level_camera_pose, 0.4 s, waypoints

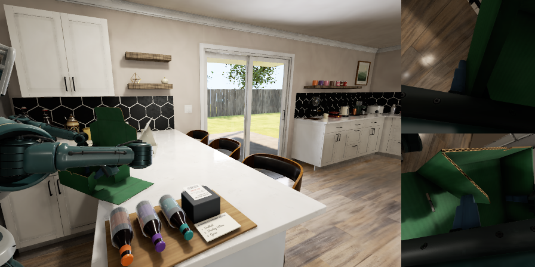R -537 402 891, -72 67 15, -60 -72 35, 0. L -706 445 1069, 0 100 0, 88 0 -47, 9. Base. Camera 466, 0 20 98, 100 1 0
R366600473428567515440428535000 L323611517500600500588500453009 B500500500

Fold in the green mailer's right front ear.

R363589471428568515439428535000 L324611517500600500588500453000
